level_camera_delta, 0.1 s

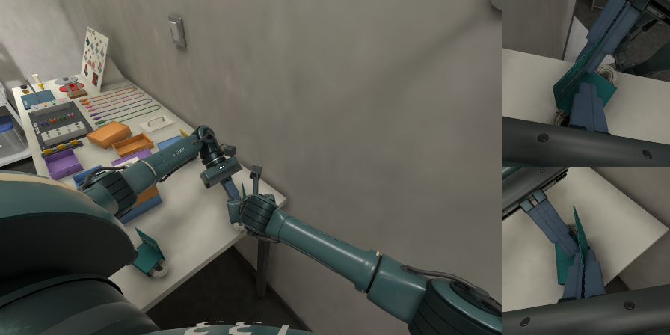R -13 503 418, -14 70 70, 98 -2 22, 1. L -41 519 444, 49 67 -56, -76 1 -65, 0. Base. Head 31 41. Camera 565, 0 66 75, 100 0 0

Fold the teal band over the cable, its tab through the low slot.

R501504500499500499499 L500501500500500500501 B500500500 E500500
